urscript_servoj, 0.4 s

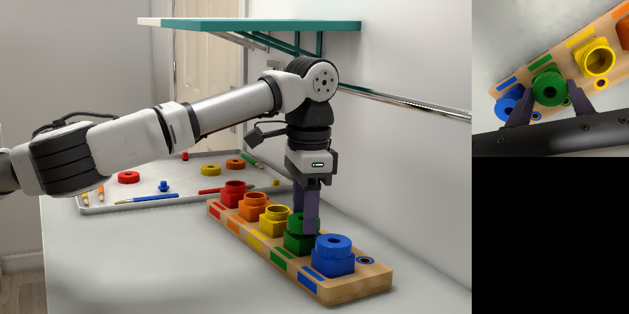R joints 68 105 -81 69 -78 104 -163, 752 -314 83, 0 0 -100, 23 97 0, 52. Torso joints 533. Base. Camera 355 -1025 402, 35 90 -26, 93 -36 1
servoj([1.1813, 1.8402, -1.4101, 1.2098, -1.3667, 1.8136, -2.8379])
rq_move(135)
set_torso([0.533])
set_base([0.000, 0.000, 0.0000])

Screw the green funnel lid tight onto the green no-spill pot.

servoj([1.1894, 1.8421, -1.4244, 1.2259, -1.3591, 1.7959, -2.5880])
rq_move(146)
set_base([0.000, 0.000, 0.0001])
